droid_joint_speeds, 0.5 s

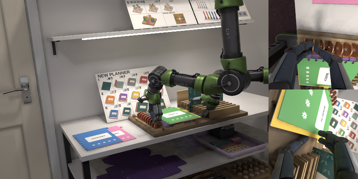R joints -48 -5 94 -4 -72 14, 434 119 838, 69 47 -54, 45 30 84, 26, tips 0 -22 145, 12 21 147, -12 21 146. L joints 27 -12 109 20 -64 147, 411 358 845, -3 1 -100, 100 -4 -3, 0, tips 0 7 144, 12 -8 146, -12 -8 145. Torso joints 697. Base. Camera -795 1016 1295, 89 -41 -21, -43 -90 -8

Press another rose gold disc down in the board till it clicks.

[0.00, 0.00, 0.01, 0.00, 0.00, 0.00, 0.79, 0.000, 0.000, 0.002, 0.000, 0.000, 0.000, 0.000, 0.000, 0.000, -0.01, 0.00, 0.07, -0.02, -0.06, 0.03, 1.00, 0.000, -0.002, -0.004, 0.000, 0.000, 0.000, 0.000, 0.000, 0.000, -0.001, 0.000, 0.000, 0.000]
